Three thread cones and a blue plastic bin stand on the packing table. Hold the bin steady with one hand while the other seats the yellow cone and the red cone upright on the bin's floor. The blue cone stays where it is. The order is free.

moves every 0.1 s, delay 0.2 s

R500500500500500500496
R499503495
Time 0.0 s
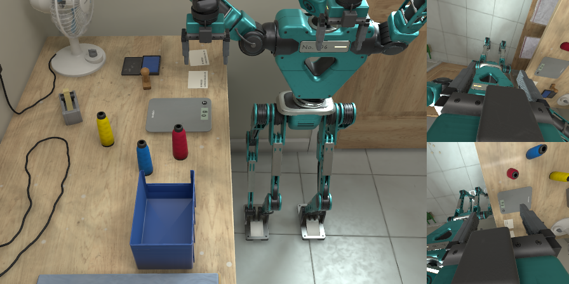C547 R494692499500600500400500501094e474662566 L582683501500600500400500501094e649645525

R498507487498500500488
R497514475497500500500
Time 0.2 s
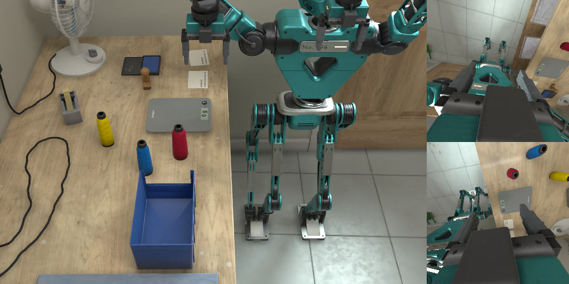C547 R494692499500600500400500501094e474662566 L582683501500600500400500501094e649645525

R495520465496500500491
R494524457495500500500
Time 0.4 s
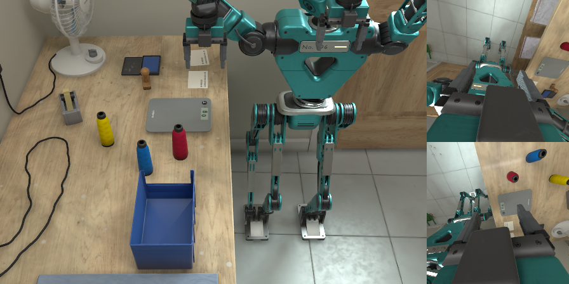C547 R493694495500600498400500501082e474662564 L582683501500600500400500501094e649645525

R494525454494500500491
R494525454494500500500e499506471
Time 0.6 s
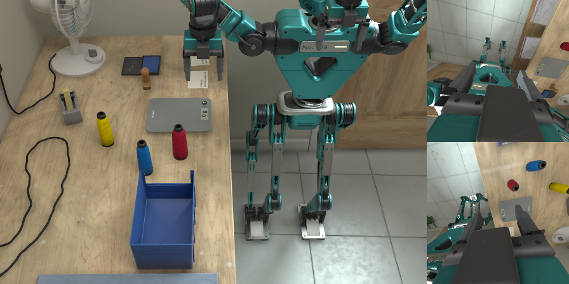C547 R492699487500600495400500501074e474663560 L582683501500600500400500501094e649645525

R494525453494500500491e498509469
R493526453494500500500
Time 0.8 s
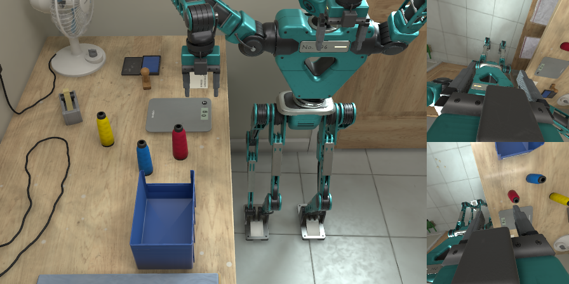C547 R490705476500600491400500501065e474663554 L582683501500600500400500501094e649645525

R493526453493500500489
R494526453493500500500e502512470
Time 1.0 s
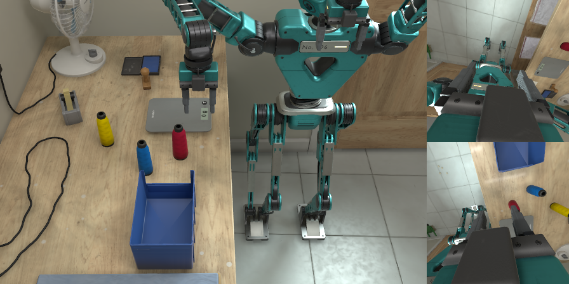C547 R489710466500599487400500501056e474665546 L582683501500600500400500501094e649645525

R494527454493500500493e501516469
R494530458493500500500
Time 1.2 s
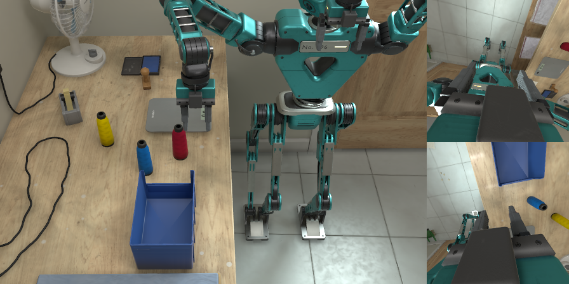C547 R487716456500598483400500501045e474666540 L582683501500600500400500501094e649645525

R495531463494500500500
R497528473
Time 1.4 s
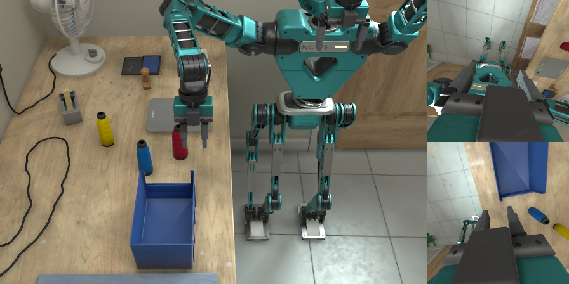C547 R486723446500598478400500501040e475670532 L582683501500600500400500501094e649645525

R498523485
R499513494
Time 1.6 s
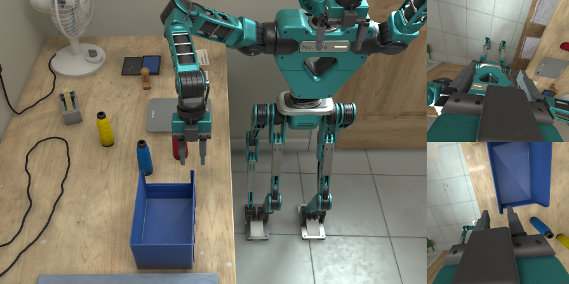C547 R484730439500597475400500501040e476672527 L582683501500600500400500501094e649645525

hold
R500501500
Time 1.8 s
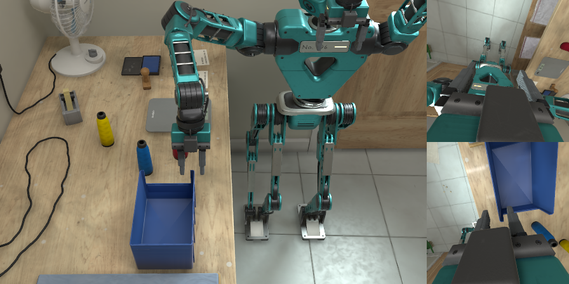C547 R484734436500597475400500501040e476674523 L582683501500600500400500501094e649645525

hold
hold
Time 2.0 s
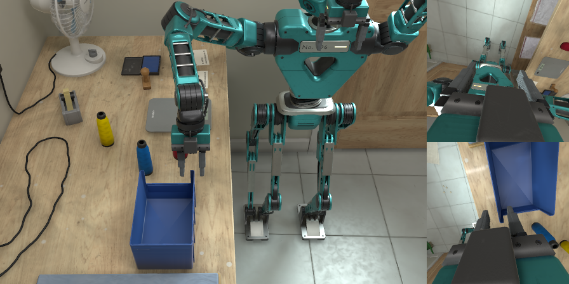C547 R484735436500597474400500501040e476675523 L582683501500600500400500501094e649645525

R500505500
R501513499500499500500
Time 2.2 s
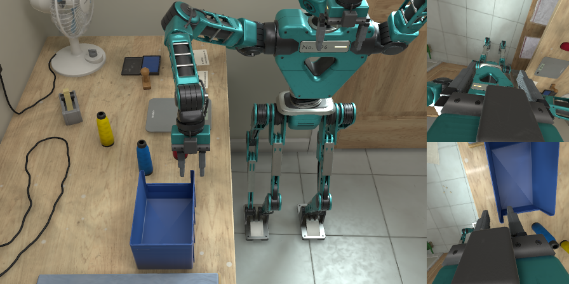C547 R484735436500597474400500501040e476675523 L582683501500600500400500501094e649645525

R501522499
R500529500500500500490
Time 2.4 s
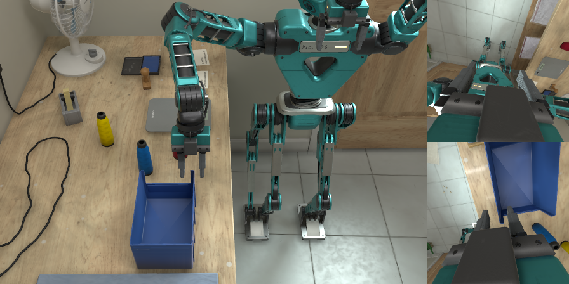C547 R484736436500597474400500501040e476675523 L582683501500600500400500501094e649645525

R500527500
R500521500
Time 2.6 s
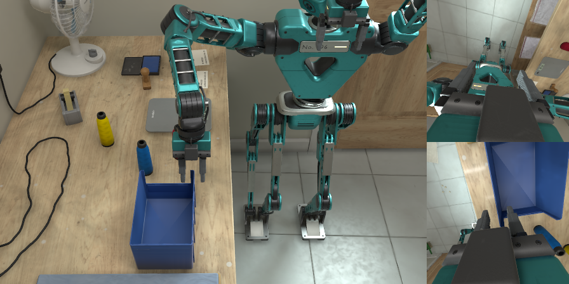C547 R484742436500597474400500500040e476676522 L582683501500600500400500501094e649645525

R500512500
R500505500
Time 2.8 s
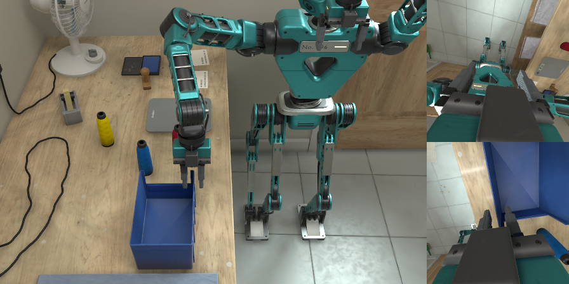C547 R484748436500597474400500500030e475678521 L582683501500600500400500501094e649645525

hold
R500500500500500500470
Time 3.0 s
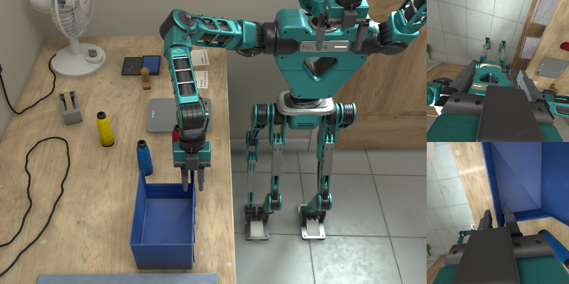C547 R484750436500597474400500500030e475679521 L582683501500600500400500501094e649645525

hold
hold
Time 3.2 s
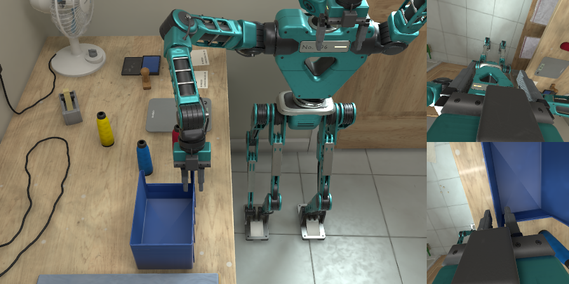C547 R484750436500597474400500500026e475679521 L582683501500600500400500501094e649645525

hold
hold
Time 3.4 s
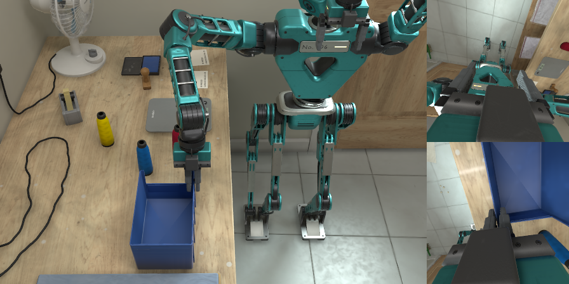C547 R484750436500597474400500500008e475679521 L582683501500600500400500501094e649645525

R502499503500501500500
R505499507500504500500
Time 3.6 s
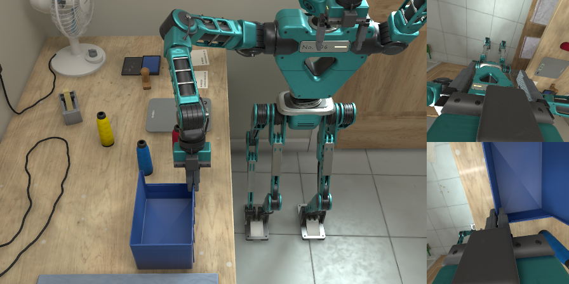C547 R484750436500597474400500500007e475679521 L582683501500600500400500501094e649645525

R510499512500508500500
R515499515500511500500
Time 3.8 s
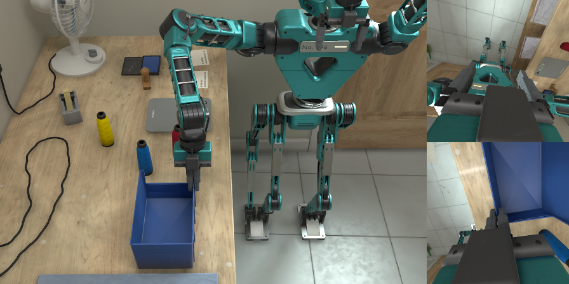C547 R485750436500597474400500502007e475679521 L582683501500600500400500501094e649645525

R519498514500514500500
R522499512500516500500e508488501
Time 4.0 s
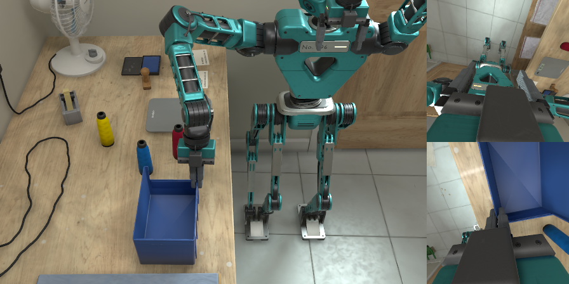C547 R488750439498597474400500509007e475677523 L582683501500600500400500501094e649645525

R523499509500517500500e508493497
R522499506500517500500e507496494
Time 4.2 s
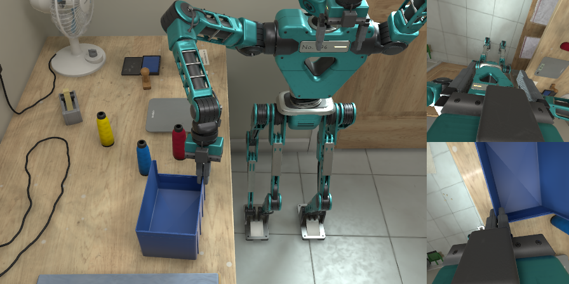C547 R492750442495597475402500520007e476674524 L582683501500600500400500501094e649645525

R521499503500517500500e508498491
R520500500500518500500e510499488
